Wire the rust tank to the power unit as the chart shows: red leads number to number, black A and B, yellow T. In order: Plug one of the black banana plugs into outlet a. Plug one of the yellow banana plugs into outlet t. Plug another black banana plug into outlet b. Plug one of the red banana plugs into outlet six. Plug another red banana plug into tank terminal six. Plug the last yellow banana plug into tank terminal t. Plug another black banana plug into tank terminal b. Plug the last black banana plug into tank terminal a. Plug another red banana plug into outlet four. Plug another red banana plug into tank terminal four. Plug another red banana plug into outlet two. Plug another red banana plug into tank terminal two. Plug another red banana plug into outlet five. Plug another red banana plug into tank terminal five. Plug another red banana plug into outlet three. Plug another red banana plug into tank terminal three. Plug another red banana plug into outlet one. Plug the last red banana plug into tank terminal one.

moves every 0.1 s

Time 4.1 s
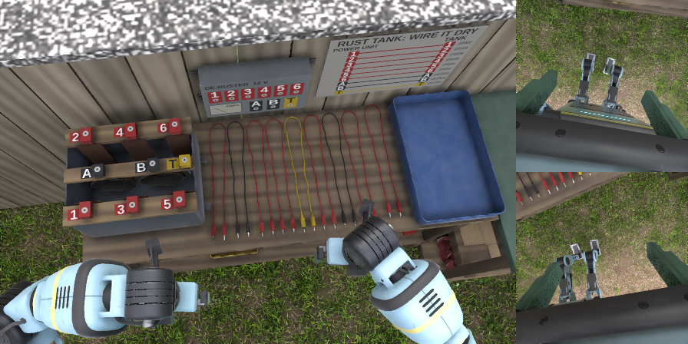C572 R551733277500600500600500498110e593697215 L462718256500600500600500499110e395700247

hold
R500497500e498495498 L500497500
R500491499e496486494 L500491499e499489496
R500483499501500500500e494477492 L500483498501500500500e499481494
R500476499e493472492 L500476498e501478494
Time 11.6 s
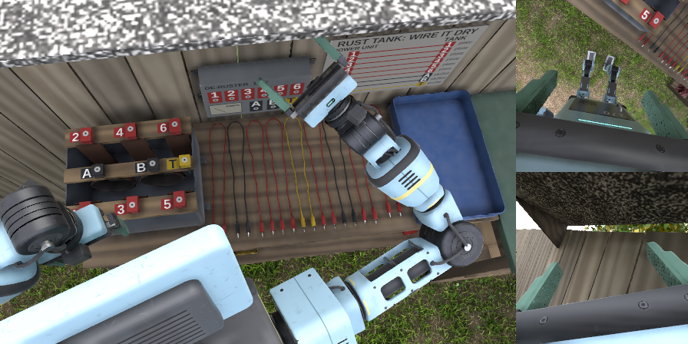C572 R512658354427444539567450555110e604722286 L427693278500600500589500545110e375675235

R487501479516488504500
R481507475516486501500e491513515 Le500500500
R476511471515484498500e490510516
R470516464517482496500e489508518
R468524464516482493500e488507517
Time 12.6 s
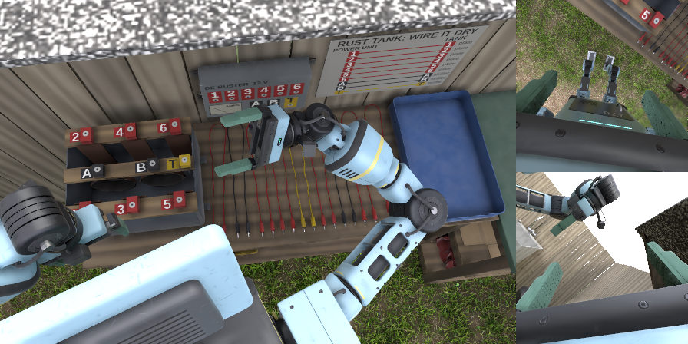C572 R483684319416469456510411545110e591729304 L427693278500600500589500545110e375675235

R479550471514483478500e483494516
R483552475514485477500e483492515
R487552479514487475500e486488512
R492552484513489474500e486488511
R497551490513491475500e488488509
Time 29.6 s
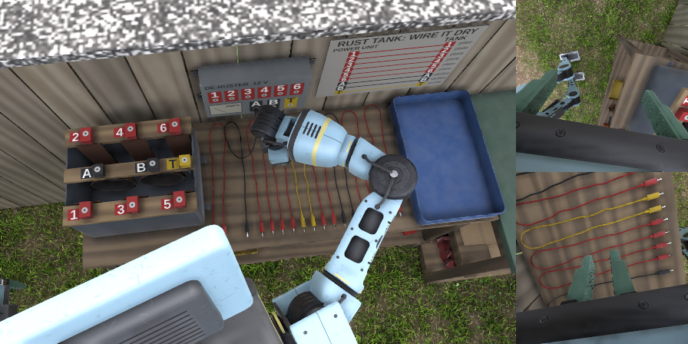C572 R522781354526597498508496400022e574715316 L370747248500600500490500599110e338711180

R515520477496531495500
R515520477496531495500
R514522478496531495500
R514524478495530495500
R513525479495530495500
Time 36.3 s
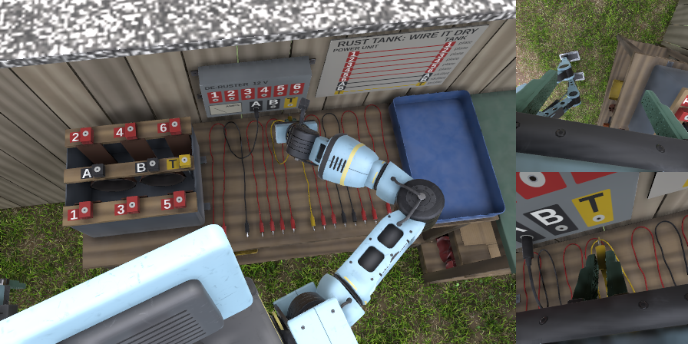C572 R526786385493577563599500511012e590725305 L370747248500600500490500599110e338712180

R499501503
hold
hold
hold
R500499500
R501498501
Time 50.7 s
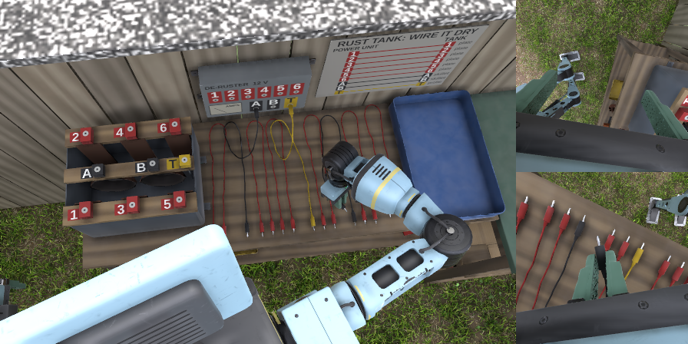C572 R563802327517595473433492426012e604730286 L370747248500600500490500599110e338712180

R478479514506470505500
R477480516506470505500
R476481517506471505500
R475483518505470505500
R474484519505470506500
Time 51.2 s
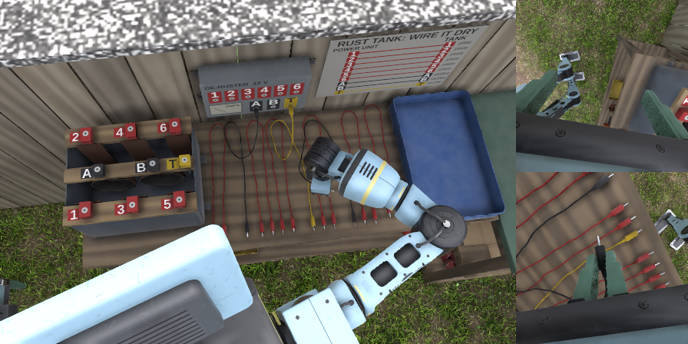C572 R549791336518598494485497401012e601729292 L370747247500600500490500599110e338712180

R474486520506471506500
R473487521507470505500e492495512
R474488521507470505500e493493511
R474489522507470506500
R475492523508470506500
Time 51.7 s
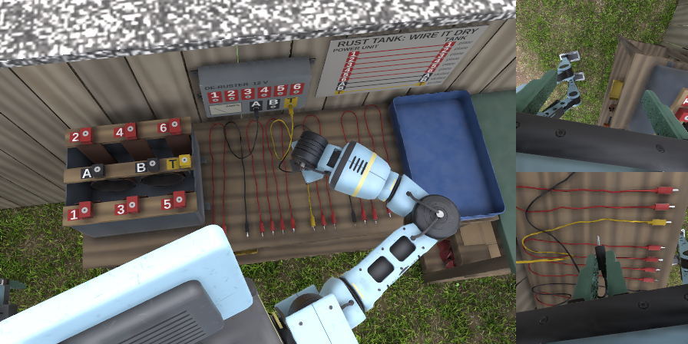C572 R535784348505599514540511409012e597727297 L370747248500600500490500599110e338711180

R475493524509471506500
R477494524510472506500
R478495525512472506500
R479497525513472506500
R481499525514473506500
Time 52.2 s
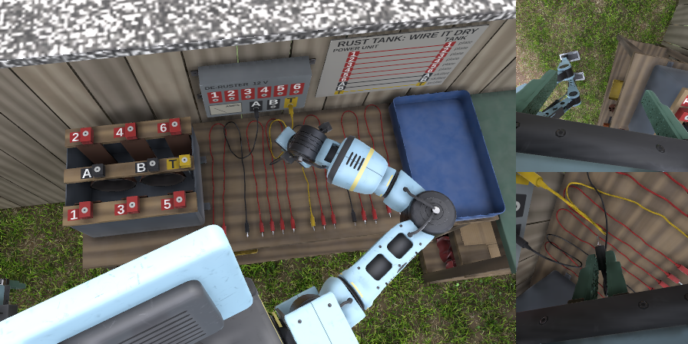C572 R522782361482593531578533447012e595727299 L370747247500600500490500599110e338711180

R483500526516474506500
R486502526518475505500
R488504526519476505500
R491506526519479505500
R492506526516484504500
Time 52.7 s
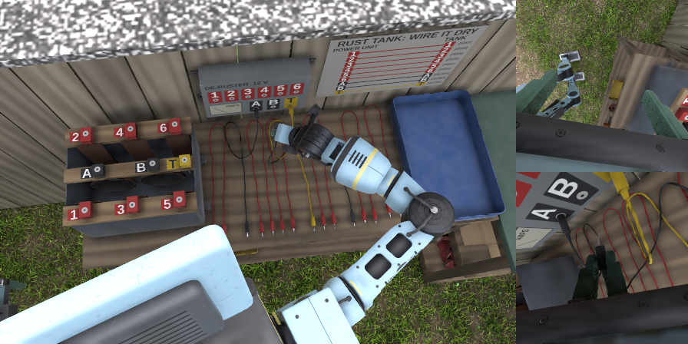C572 R515783374459579546587548495012e596729299 L370747247500600500490500599110e338711180

R492505525511489502500e493499509
R493503521506494501500
R494500515
R497501508
hold
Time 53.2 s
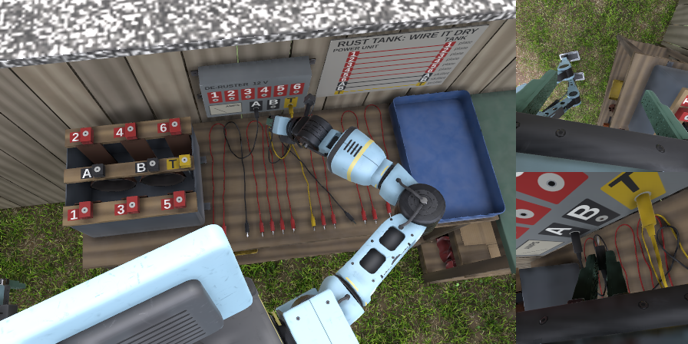C572 R512785384452573549586550510012e592728303 L370747248500600500490500599110e338712180

hold
R500500500
hold
R500500501
R502500502
R503499503
R503499504
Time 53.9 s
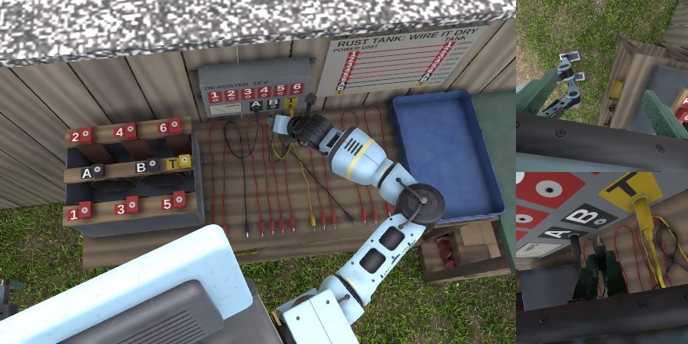C572 R512785385452573549586550509012e592728303 L370747248500600500490500599110e338712180

R503500504
R503500504
R503499504
R502499505500499500500
R501500505
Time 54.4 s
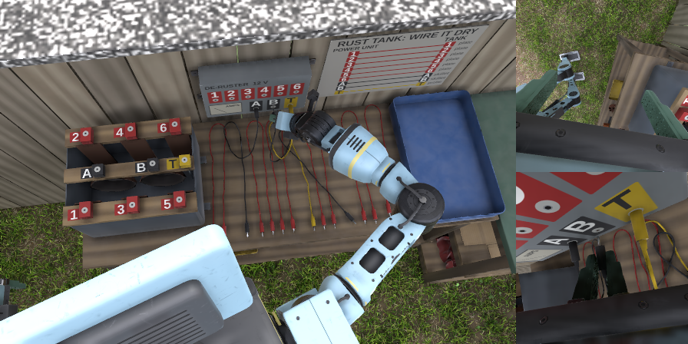C572 R514784387452573549586550510012e591729304 L370747247500600500490500599110e338712180

R500500505
R500500505
R500500506
R500500506
R500499506
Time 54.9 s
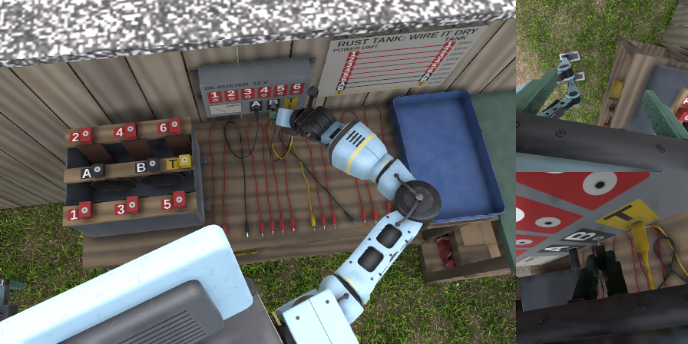C572 R514785389452573548586550510012e590729305 L370747247500600500490500599110e338712180

R499499507
R499499508
R499499508
R499499509
R499499511
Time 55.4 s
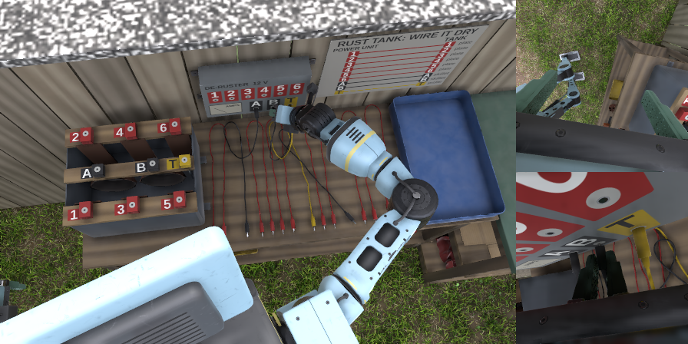C572 R514785391452574547586550510012e588729307 L370747247500600501490499600110e338712180

R499499513
R499499513
R500501501501500500500
R500500502502501500500
hold
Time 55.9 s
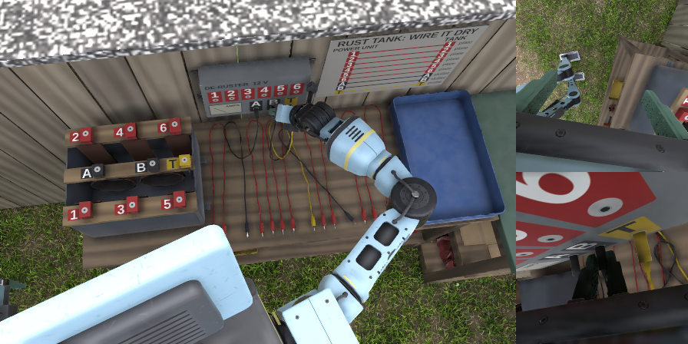C572 R514785392452574548586549510012e588729307 L370747248500600500490500599110e338712180

hold
hold
hold
R500499500501501501500
R500499499
R500498498
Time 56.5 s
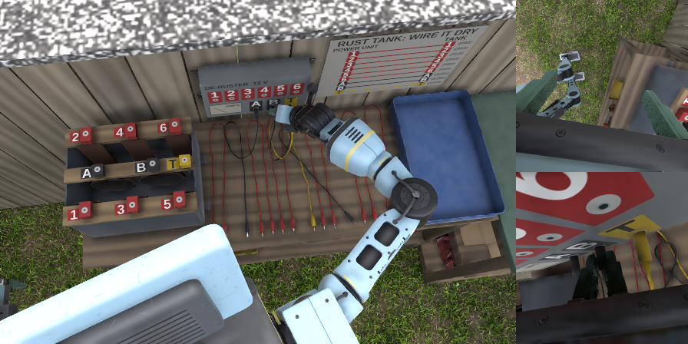C572 R514785392452573549586550510012e588729307 L370747248500600500490500599110e338712180

hold
hold
R500499499
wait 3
R500500500
hold
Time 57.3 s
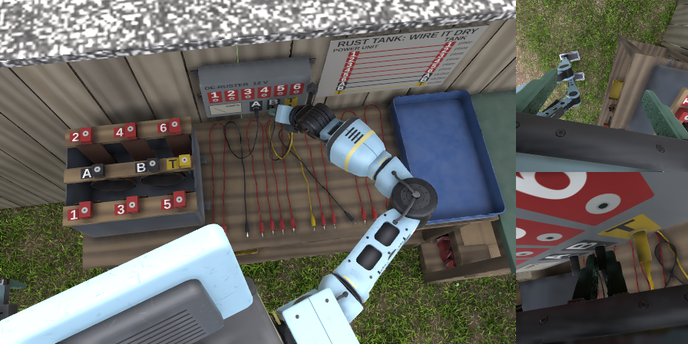C572 R514785392452573549586550510012e588729307 L370747248500600500490500599110e338712180

hold
hold
R500500500500500500510
hold
hold
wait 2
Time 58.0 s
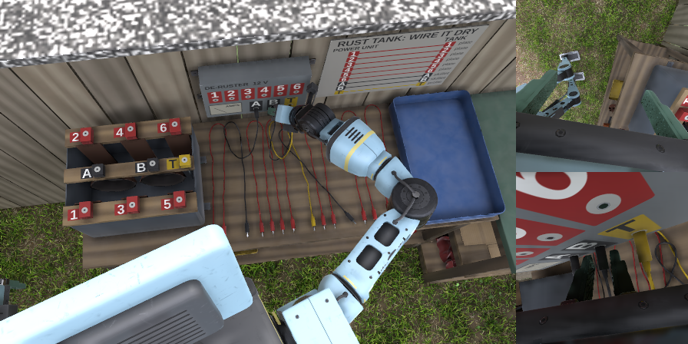C572 R514785392452573549586550510022e588729307 L370747248500600500490500599110e338712180

R502497497
R504493492
R508488488499501500500
R510484484496503499500
R509482482491509498500
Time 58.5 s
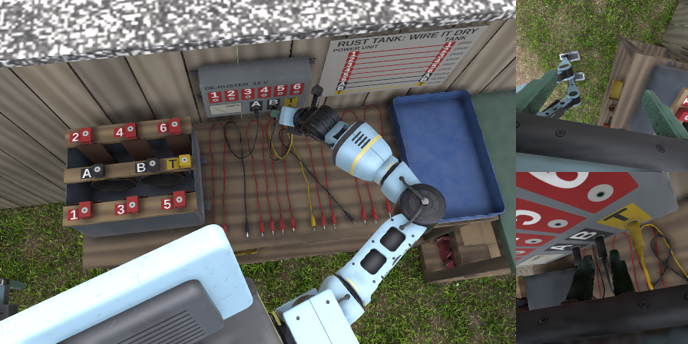C572 R516781388453574549586550508022e592728303 L370747248500600500490500599110e338712180

R506482482485516498500
R502484482481521497500
R499487481480523496500
R496491479481525495500
R493495478483527495500
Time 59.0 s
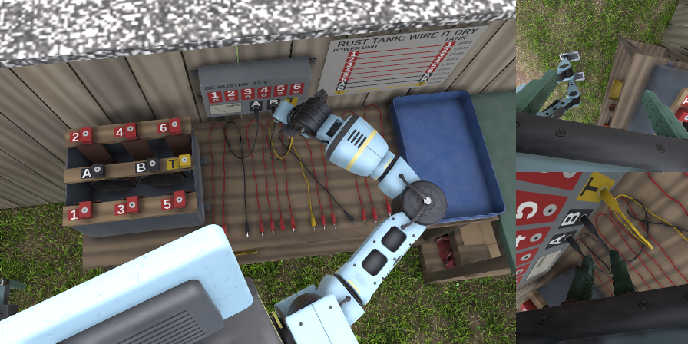C572 R518772377475590535582539458022e590724305 L370747248500600500490500599110e338712180

R490498477484528495500e481488516
R488500476485528495500
R487503475487529494500
R485506474488529494500
R483508473490530494500
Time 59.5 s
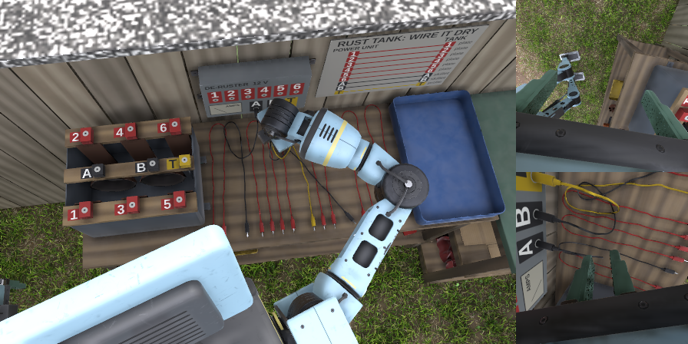C572 R511773363498598517549516414022e579720314 L370747248500600500490500599110e338711180

R482510473491530494500
R481512473492530495500e477496513
R481514474493531495500e477497512
R481516474493531495500e478501511
R480517474493531495500e476503511
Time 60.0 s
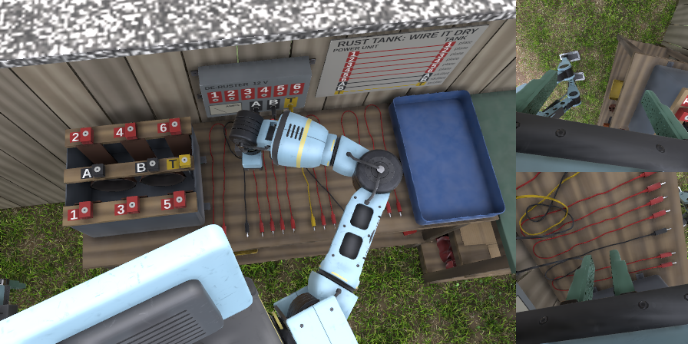C572 R502779350512599501500501400022e566719321 L370747247500600500490500599110e338712180

R480519474494531495500
R480521474494531495500
R480523474494531495500
R480524475493531495500
R481526476493531495500
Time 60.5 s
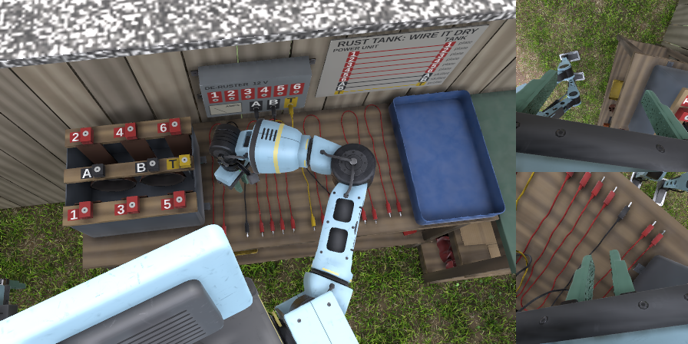C572 R490792334516596477439491421022e555724325 L370747247500600500490500599110e338712180

R482527477493531495500
R484528478492530494500e488514503
R487528480491529493500e489514502
R489529482491529492500
R492530484491528492500
